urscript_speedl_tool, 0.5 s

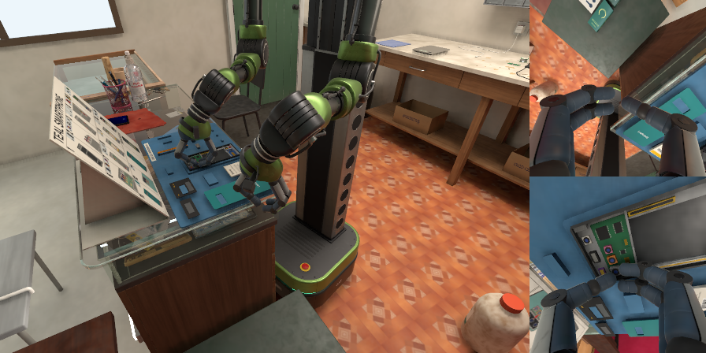R -212 486 731, -4 99 -14, 95 8 31, 2, tips 0 -11 129, 12 10 131, -12 7 130. L -17 445 495, 0 100 0, -92 0 38, 8, tips 0 13 129, 12 -12 131, -12 -11 131. Base. Camera 501, -2 59 81, 100 3 0

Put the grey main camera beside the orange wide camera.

speedl(in_tool([0.000, 0.000, 0.000, 0.00, 0.00, 0.00]), a=5) # right
rq_move(243) # right
set_thumb([0.000, -0.012, 0.004]) # right
set_index([0.000, 0.014, 0.005]) # right
set_middle([0.000, 0.005, 0.000]) # right
speedl(in_tool([0.000, 0.000, 0.000, 0.00, 0.00, 0.00]), a=5) # left
rq_move(240) # left
set_thumb([0.000, 0.000, 0.000]) # left
set_index([0.000, 0.000, 0.000]) # left
set_middle([0.000, 0.000, 0.000]) # left
set_base([0.000, 0.000, 0.000])
